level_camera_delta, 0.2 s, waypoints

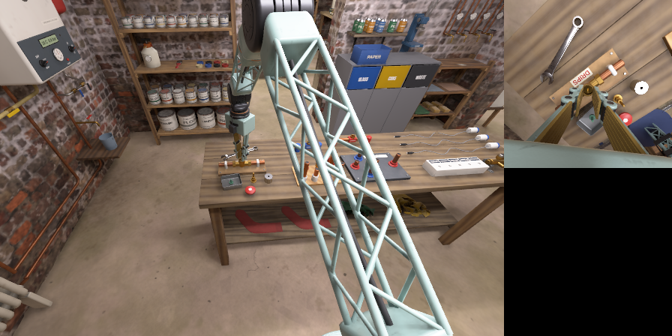R -55 716 864, 0 100 0, 76 0 -64, 24. Camera 815, 0 68 73, 100 0 0

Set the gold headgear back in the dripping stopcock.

R506479491500500500510
